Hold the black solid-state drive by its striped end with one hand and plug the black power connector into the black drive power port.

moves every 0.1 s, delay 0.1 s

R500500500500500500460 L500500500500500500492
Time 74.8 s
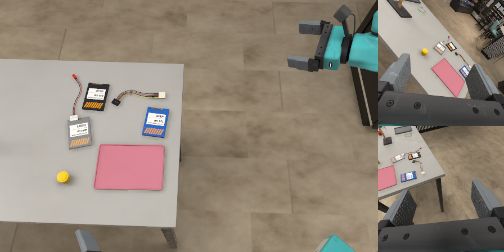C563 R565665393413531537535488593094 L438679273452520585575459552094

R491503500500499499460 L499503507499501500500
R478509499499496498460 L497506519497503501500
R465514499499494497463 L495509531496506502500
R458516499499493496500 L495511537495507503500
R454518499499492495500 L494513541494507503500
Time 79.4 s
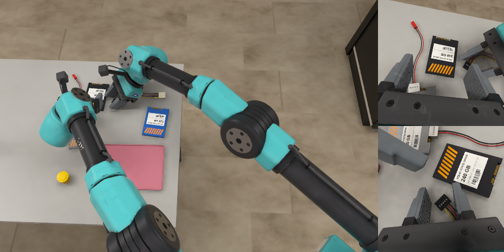C563 R437732387433567468457500590034 L422719384503562579600500496086

R500500500
hold
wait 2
R505495499500503500500
R510490498500507500500 L501501500
R516491497500512500500 L502507503500501500500
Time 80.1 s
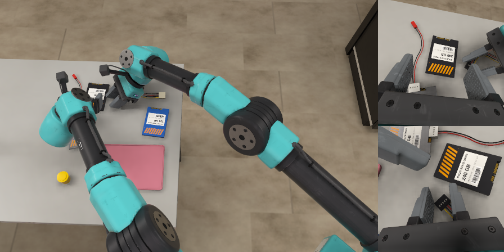C563 R439731386432567470460500592029 L422719384503562579600500496086

R521497495500515500500 L503515506
R521501496500514499500 L505520507500502499500
R518504496500512499500 L505520506500503500500
R513507497500508500500 L503520504500502500500
R509507499500505500500 L501516502500501500500
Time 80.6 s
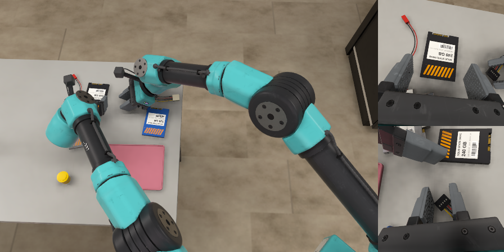C563 R448731384426567488483500599029 L424728387506562578600500492086

R504506500 L500512501
L500509500
hold
R500501500 L499501500
hold
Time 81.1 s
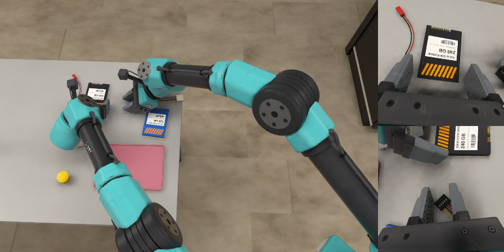C563 R450732384426567490486500599029 L424733387507562578600500492086

hold
R500501500500500500515 L500500500500500500460
L500500500500500500460
L500500500500500500460
L500500500500500500460
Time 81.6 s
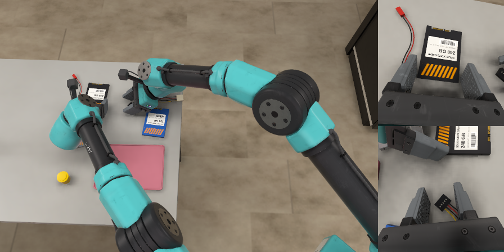C563 R450733384426567490486500599044 L424733387507562578600500492070

L500500500500500500490
L500500500500500500490
L500500500500500500490
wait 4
R500500499501495499500 L500494495500503500500
R500500499501489497500 L500488489500506500500
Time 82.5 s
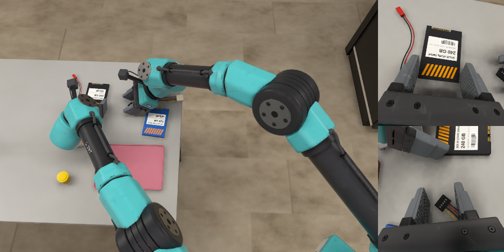C563 R450733384426567489485500599044 L425733387507562578600500491069

R500499499501485497500 L500487480500510500500
R501499499502483497500 L501492474499515500500
R501499498502483497500 L502495472499518500500
R501500498501483497500 L505499472500519499500
R501500499501483497500 L509501475500519499500
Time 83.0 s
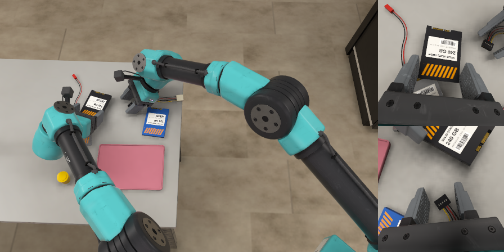C563 R450732383437572471457499590044 L425728375526562574594501467069

R501501499502483497500 L512501479499519500500
R501501499501485497500 L517503485499519500500
R501501499501486497500 L521506490499518500500
R501502500501488498500 L523508496500516500500
R501501499501491498500 L522510501500512499500
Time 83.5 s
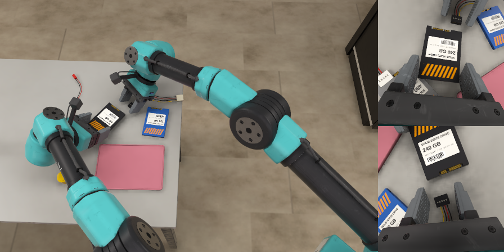C563 R451733383452576456433500574044 L434729366549563561577501437069

L516511504499507499500
R500500500500499500500 L510508504500504500500
hold
hold
hold
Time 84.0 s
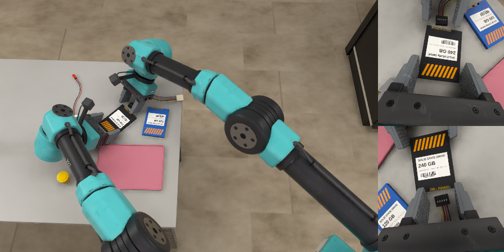C563 R452733383455577454428500570044 L440732367555562556571500429069

R500500500500500500460
R500500500500500500460
R500500500500500500460
R500500500500500500466
hold
hold
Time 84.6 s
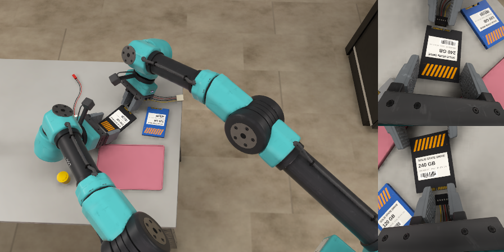C563 R452733383455577454428500570023 L440732367555562556571500429069

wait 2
R498500500
R497500500500499500500
R497500500
R497500500
R498501500
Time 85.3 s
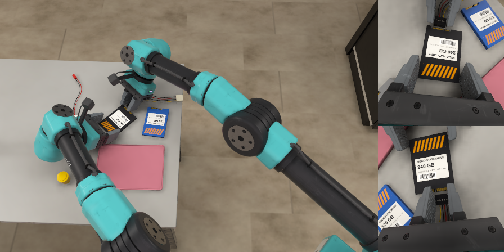C563 R451733383455577454428500569023 L440732367555562556571500429069

hold
hold
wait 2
R499500499
R498500498
R497500497
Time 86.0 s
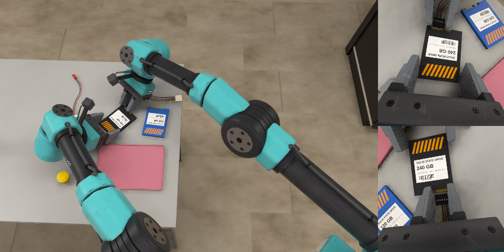C563 R450733383455577453428500569023 L440732367555562556571500429069

R496500496 L501503501
R495500495
R493500493
R492500491
R491500490
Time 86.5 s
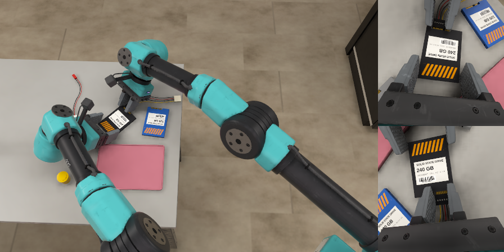C563 R449733382456577454428500569023 L439732367555562556571500429069

R490500489
hold
hold
R499501497
R503501501 L506502505
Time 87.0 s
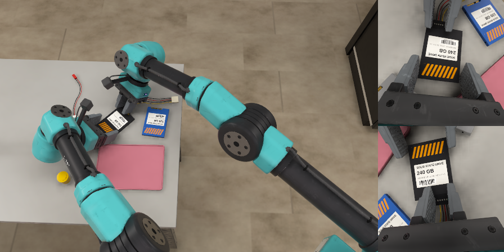C563 R447733380456578455428500569023 L438732366554563555571500430069

R505501503
R505501504
hold
R502501502
hold
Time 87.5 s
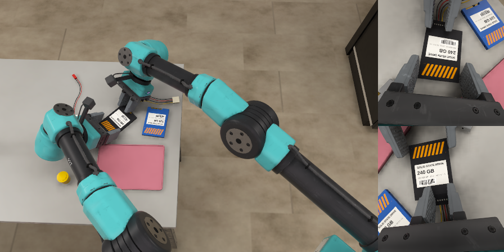C563 R449733381455576453428500569023 L440732367555563555571500429069

hold
hold
R501500500 L500501499
R500500499500500499515 L500500499500500499515
R499500499
L499500500
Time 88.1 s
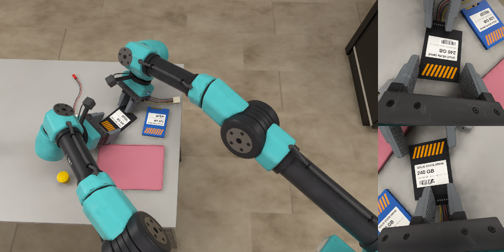C563 R449733381455576453428500569028 L440732367555563555571500429072

hold
R500499501 L500498500
R501491501 L499490499
R503481502500500500538 L498481497
R506471502 L497472492
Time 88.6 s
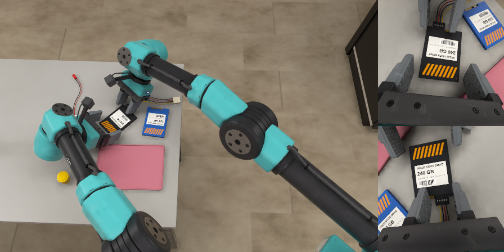C563 R449731381456577453428501569038 L440731367556562555571500429084

R511467502 L496467488
R516464503 L495464482
R519466503 L496466479
R518469502 L496468480
R514475502 L496476484
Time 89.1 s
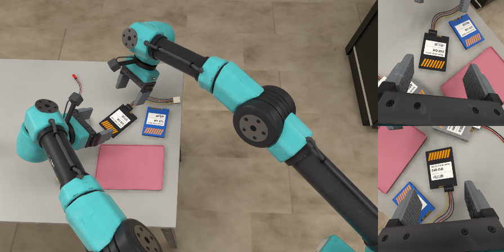C563 R456714383456577453428500569076 L437713359555562555571500429084

R508486501 L497487491
hold
hold
L500500500
hold
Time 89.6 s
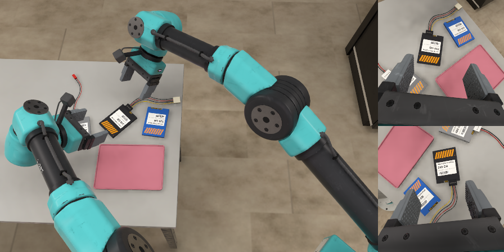C563 R460707383456577453428500569076 L436706355555562555571500429084

hold
hold
hold
hold
hold
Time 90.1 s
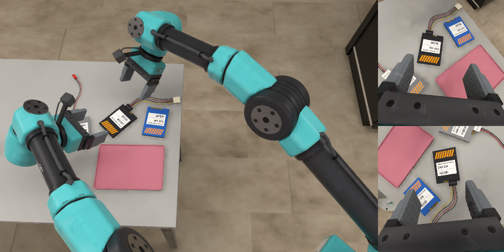C563 R460707383456577453428501569076 L436706355556562555571500429084

hold
hold
hold
hold
hold
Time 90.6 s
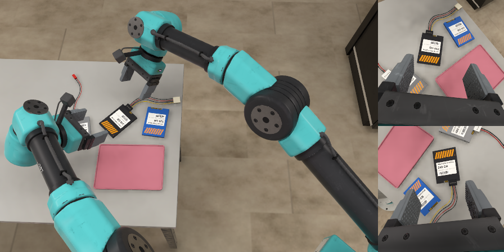C563 R460707383456577453428501569076 L436706355556562555571500429084

done
